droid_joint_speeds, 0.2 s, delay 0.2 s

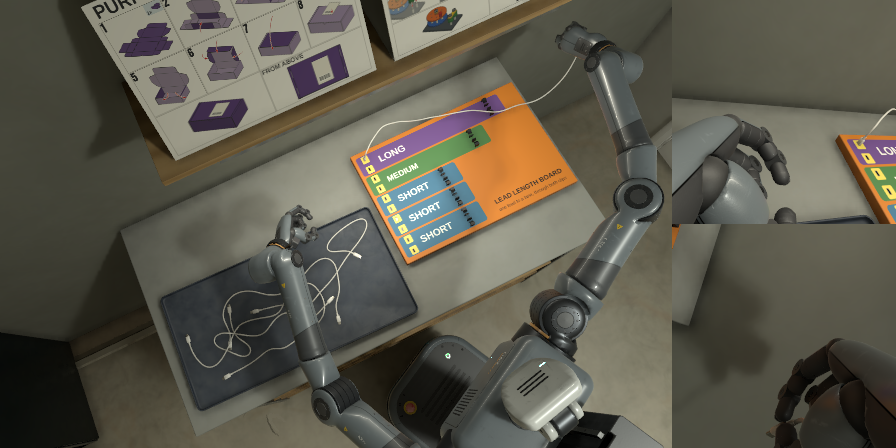R joints 99 111 -117 54 139 -26 -97, 436 -905 253, 24 -80 -55, 96 29 -1, 0, tips 17 36 108, 24 53 109, 6 45 64, -13 42 57. L joints 63 15 -30 58 77 -65 30, 693 -87 117, -41 -65 -64, -90 39 17, 9, tips 17 -29 108, 26 -65 109, 6 -44 75, -13 -40 67. Torso joints 586. Base. Camera 325 154 1508, 22 -19 -96, -78 -62 -5

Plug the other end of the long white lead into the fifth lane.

[-0.13, 0.31, 0.12, 0.66, -0.08, -0.29, 0.29, 1.00, 0.000, 0.000, 0.000, 0.000, 0.000, 0.000, 0.000, 0.000, 0.000, 0.000, 0.000, 0.000, -0.01, 0.01, 0.00, 0.02, 0.00, 0.00, 0.01, 0.90, 0.000, 0.000, 0.000, 0.000, 0.000, 0.000, 0.000, 0.000, 0.000, 0.000, 0.000, 0.000, 0.000, 0.000, 0.000, 0.00]
